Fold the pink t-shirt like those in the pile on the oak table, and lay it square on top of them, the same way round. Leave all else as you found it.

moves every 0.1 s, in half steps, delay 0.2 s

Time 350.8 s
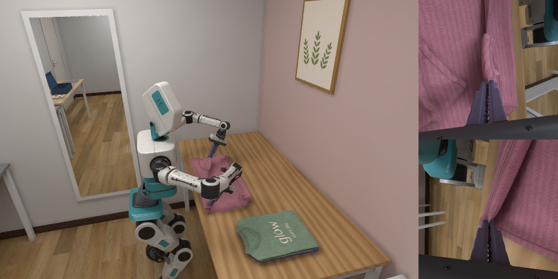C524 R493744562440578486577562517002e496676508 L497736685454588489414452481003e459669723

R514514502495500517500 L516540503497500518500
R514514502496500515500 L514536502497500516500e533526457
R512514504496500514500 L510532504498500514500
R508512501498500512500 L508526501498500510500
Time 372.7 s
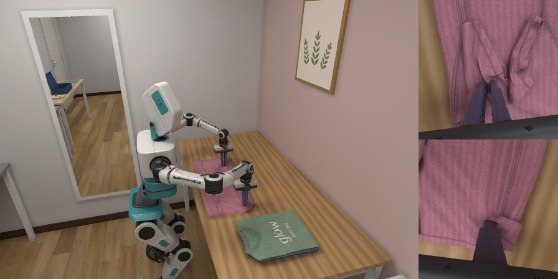C524 R545754571500600500598501522000e499674513 L521753685500600500403500478011e459672724

L504506501500500500495
hold
L504506503
hold
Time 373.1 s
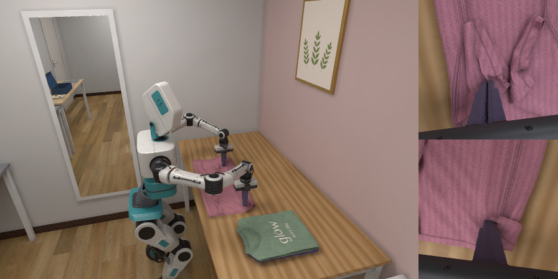C524 R545754571500600500598501522000e499674513 L522753685501600500403500478002e459672724

L502504500
hold
L502506500
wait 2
L500488500500502498500
L500476500503502494500
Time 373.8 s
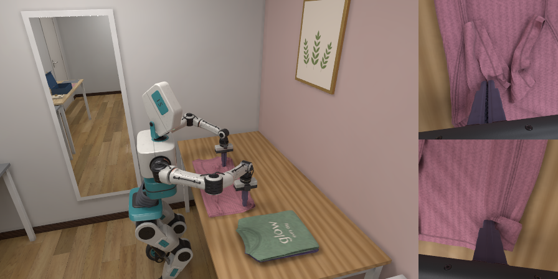C524 R545754571500600500598501522000e499674513 L522753685501600500403500478002e459672724

L496464499503500492500
L492460499501500492500
L490462498502500490500
L486470498504500490500
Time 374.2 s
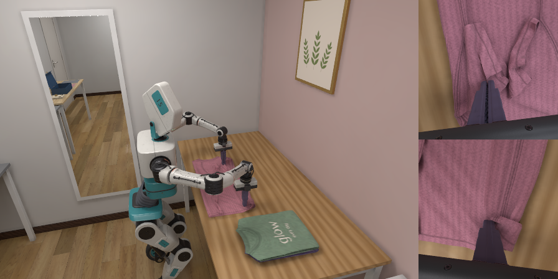C524 R545754571499600500598501522000e499674513 L521746685506600501403506478002e456669726

L482476497504500488500
L478484497502500486500
L474488496502502486500
L470490495504502486500
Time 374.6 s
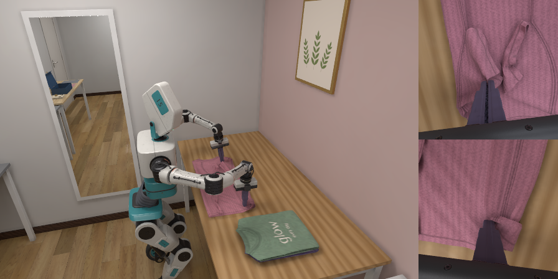C524 R545754571499600500598501522000e499674513 L517741684516599504404516478002e450666730

L466492495504500486500e469492519
L466496495502500488500e469492517
L468498495502500490500
L474498496501500492500
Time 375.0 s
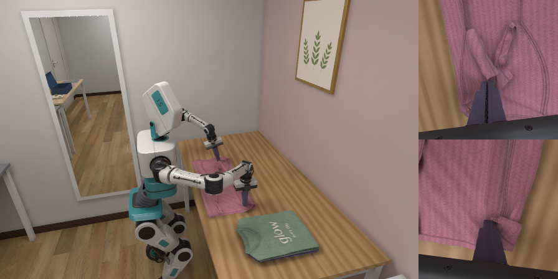C524 R545754571499600500598501522000e499674513 L510739683526596506406526479002e443665735

L484500497
hold
L500502500502500500500
hold
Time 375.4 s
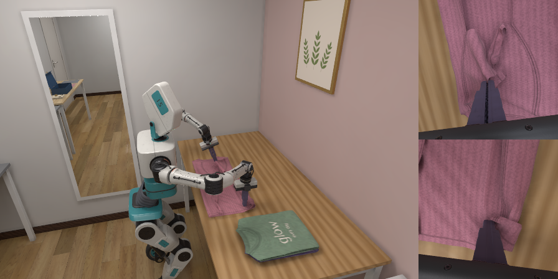C524 R545754571499600500598501522000e499674513 L506739682529595506407530479002e440665736

hold
L498506500501500494500
L494510497502500486500
L491514494503500482500
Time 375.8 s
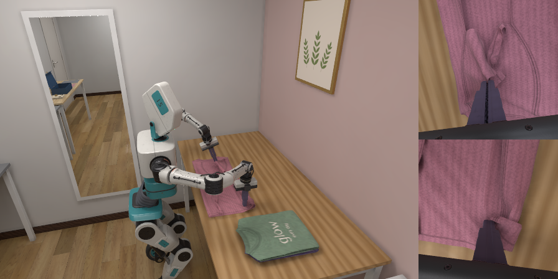C524 R545754571499600500598501522000e499674513 L506739682531595507407532480002e440665736

L489514492503500480500
L489516494505500479500
L487518494505500479500
L489516494503500478500
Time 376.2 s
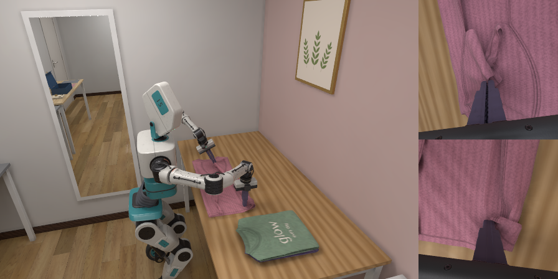C524 R545754571499600500598501522000e499674513 L504742681545589510413546481002e437668738

L489514494503500480500
L491512494505500483500
L493512495504498486500
L495506495501500492500
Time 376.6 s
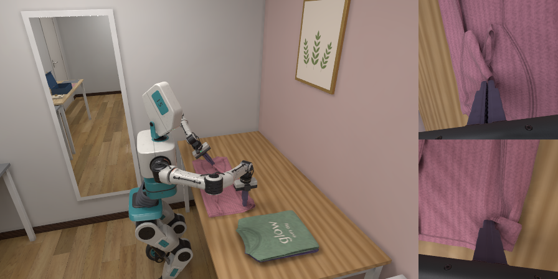C524 R545754571499600500598501522000e499674513 L501746680557581513421559483002e436673739

L498502498
hold
hold
hold
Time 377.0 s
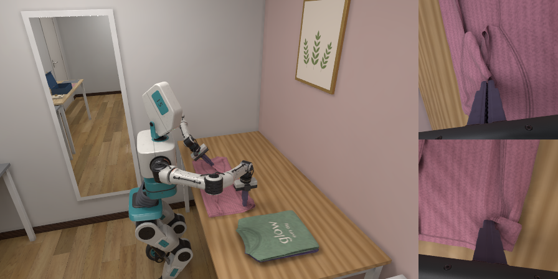C524 R545754571499600500598501522000e499674513 L501746679560579513423562483002e437674739

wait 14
L504498501500498500511
L508494501500498500520
L510492502
L510492502500502498516
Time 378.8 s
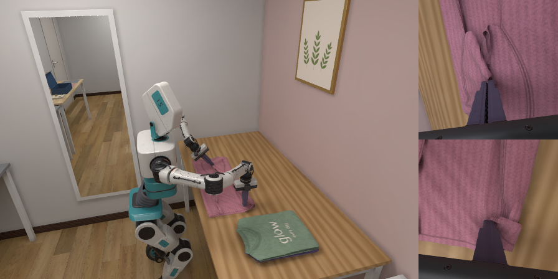C524 R545754571499600500598501522000e499674513 L501746679560579514423561482015e437674739

L510492502e498490500
L510494502500500500509
L510494502
L508494503
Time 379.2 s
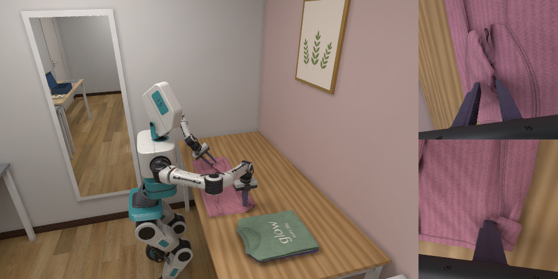C524 R545754571499600500598501522000e499674513 L503744680560579513423562483040e437672739

L506496503
L502498500
hold
hold
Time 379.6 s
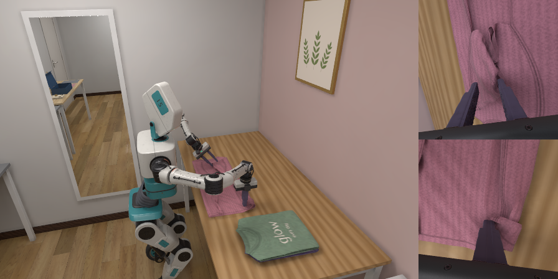C524 R545754571499600500598501522000e499674513 L505743680560579514423562483040e437672739

R500496500 L492498499499500506500
R500488498 L483494495498500514503
R500480498 L477490494495500519500
R500472500 L477486494495500521505
R498464500 L478480497496500526500
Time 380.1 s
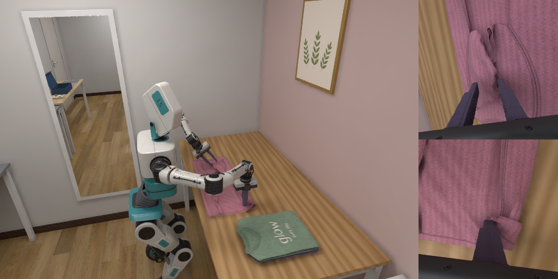C524 R545752570499600499598501522000e499673513 L502742679555583512419556482040e436670739

R494460497502500498514 L482476497496500528500
R486454496 L488472498493500529500
R476450496500498500527 L492468499493500531500
R468444497e486470486 L496462501493500531500
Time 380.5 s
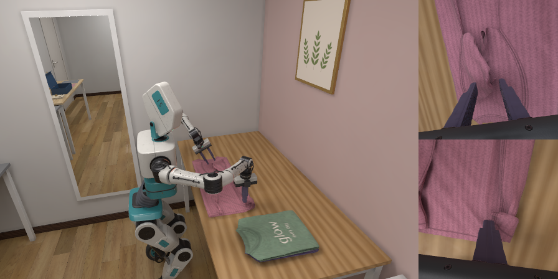C524 R544744570500600501598500522000e497670510 L498738679538592509410539480045e437665738

R458442497500500502511 L500458502493500529500
R450442498 L501456504494500527500
R447446500500500502507 L505456505494500525500e521476481
R452450498 L507460507494498523500
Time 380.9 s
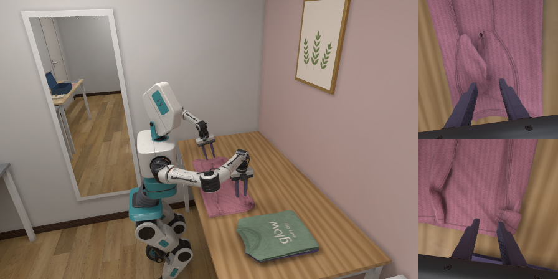C524 R536732569500600501597500522038e493664506 L497729679516599504404517479045e440660735

R460456498 L507468507497498520500
R476474498 L506480503498500510500
hold
hold
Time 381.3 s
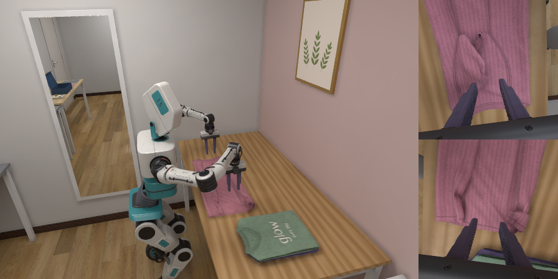C524 R527721569500600500597500522045e490662503 L498721680500600500403500478045e444657732

R500502502500500500500
hold
hold
R499500520500504500500 L511502508500504500500
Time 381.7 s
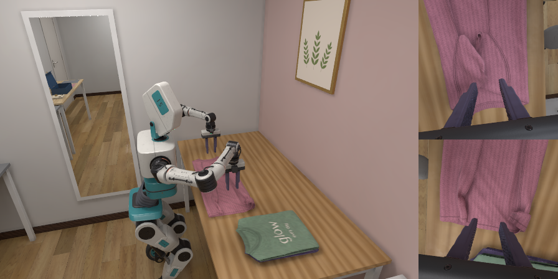C524 R526721569500600500597500522045e491662503 L499721680500600500402500478045e444657732

R499500542500508500500 L522502516500508500503
R499502559500510500500 L531502521500510500500
R498502564500512500500 L533502521500512500504
R499502573500514500500e529484557 L537504522500514500500
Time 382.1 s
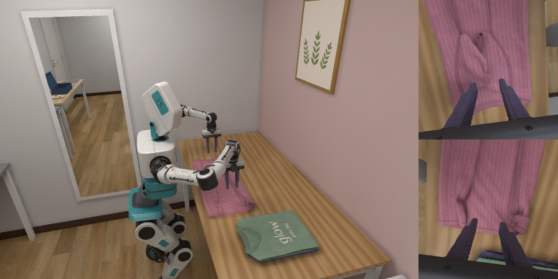C524 R526721575500600500598500519045e494660509 L502721683500600500402500482045e445658731

R500502579500514500503e530482566 L541504525500514500500
R499502585500514500500e529486571 L542502527500514500500
R498502589502516500500e526490575 L544502529500516498504
R498504591500516500500e524492581 L548504530500516498500
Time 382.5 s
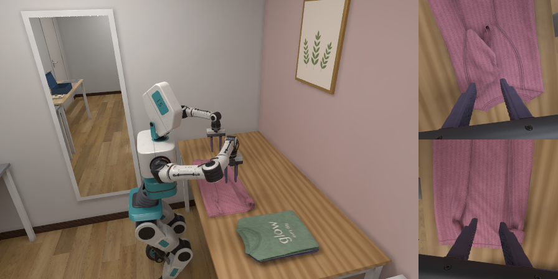C524 R526722591500600499600500508045e501657523 L510721688499600500400499492049e449659729

R497502593500516500500e519494582 L550504530500516498500
R497502595502518498500e515496585 L548504530500516498500
R497502595502518498500e510498589 L548504530502516498503
R497502593500516500500e504498590 L548502530502518498500
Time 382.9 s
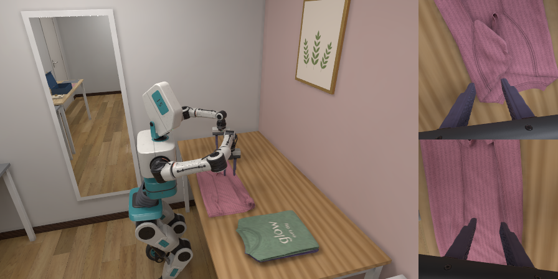C524 R525722611499600499600501496048e505656542 L520722694500600499400500504053e453660726

R498504589500516500500e498500587 L546502530500516500500
R499504585502514498500e495504582 L544504527500514500500
R499502581502514498503e490506577 L543504525500514498503
R498500575502514498500e486504573 L539502524500514498500
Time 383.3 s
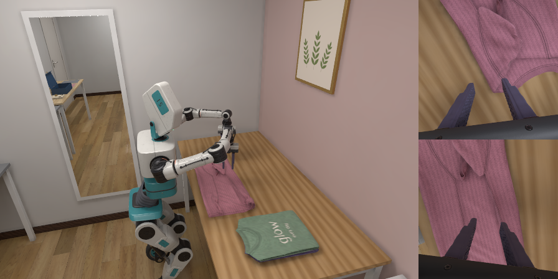C524 R525723631499600499599501483048e505656562 L530723701499600500401499517056e460662720

R497502568500512500500 L535502522500512498500
R499502559500510500500 L529502519500510498500
R500502549502508498500 L526502516502508498500
R500500528502506498500 L515500510502506498500
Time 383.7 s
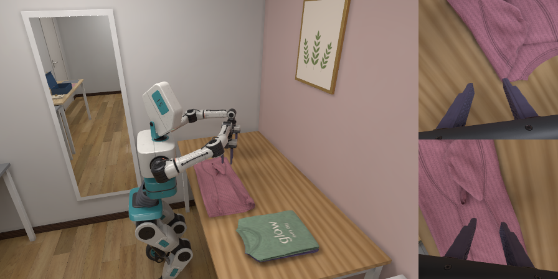C524 R524723647499600499596501474051e501658578 L539723706499600499404500526059e465663715

R500500510
hold
R500500500
L502500500
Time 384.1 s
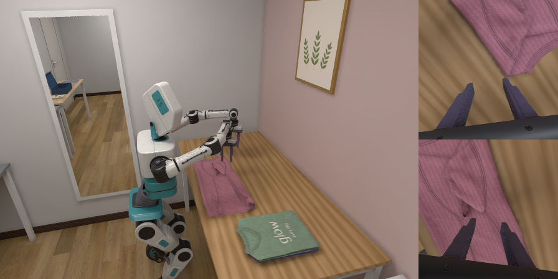C524 R524723652499600500595500470051e500659581 L541724708500600500405500530059e467663713

hold
hold
hold
B500500499
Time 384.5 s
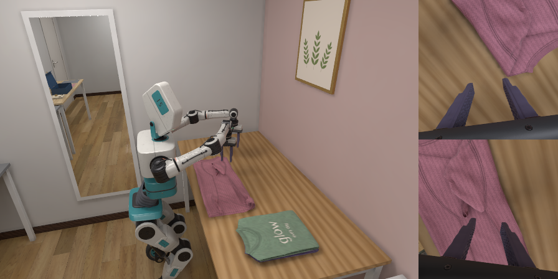C524 R524723652500600500595500470051e500659581 L541724708500600500405500530059e467663713

B500500495
B500500489
B500500483
B500500478
R500500498 L500500498 B500500472
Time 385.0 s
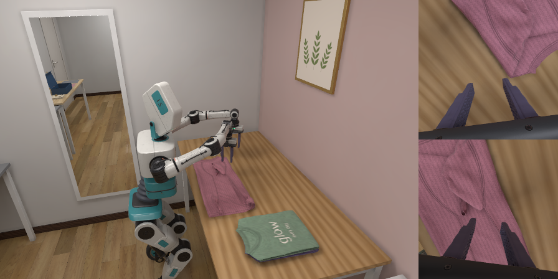C524 R525723649500600500594500467051e499659578 L544724704500600500406500533059e470663711

B501500467
B501500462
B501500457
B500500451
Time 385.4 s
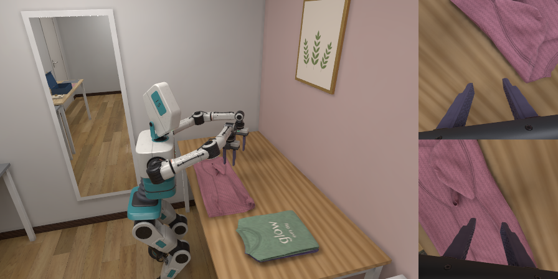C524 R529723637500600500591500458051e497659569 L553724689500600500409500542059e480663704

L500500498 B500500447
R500500498 B500500443
B501500439
B501500434
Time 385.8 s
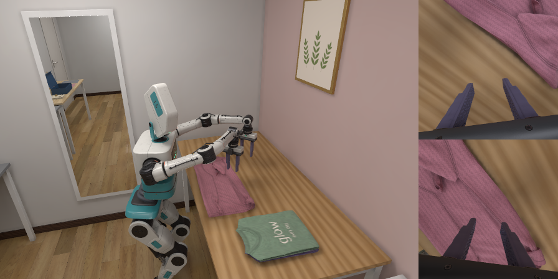C524 R532723617500600500583500444051e490659555 L565724665500600500417500556059e495663691

B501500431
L500498498 B501500428
B501500425
B501500422
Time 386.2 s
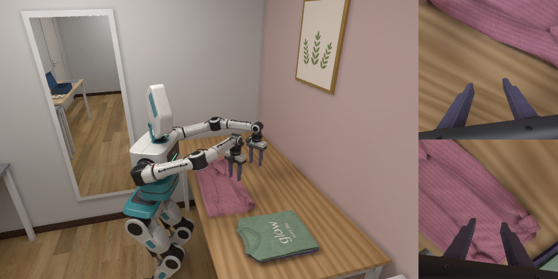C524 R532723590500600500570500428051e477659539 L574724631500600500430500572059e511663671

B501500420
B501500419
B501500417
B501500416
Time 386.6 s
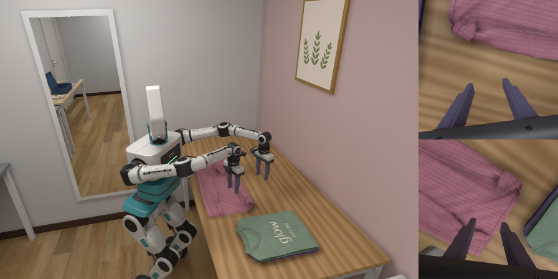C524 R525723560500600500550501414051e459659524 L575723589500600500450500586059e524663643

L500500498 B500500415
R498500500 B500499414
R498500500 B501499414
B501500415
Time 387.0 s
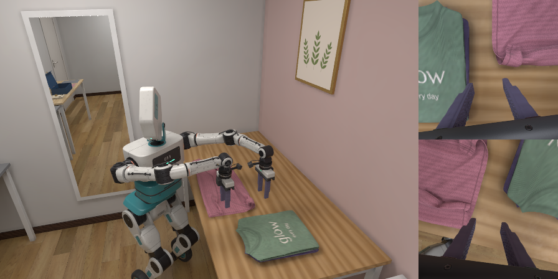C524 R509723531500600500526501404051e436659513 L565724546500600500474500596059e529663612

B501501416
B501500417
B501500419
B501500421
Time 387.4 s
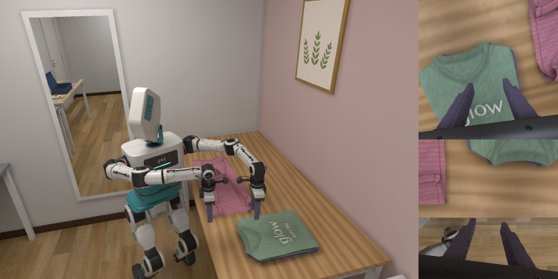C524 R487723508500600500501500400051e412659508 L545724508500600500499500600059e527663580

B501500423
B501500425
L500500500 B501500428
B501500432
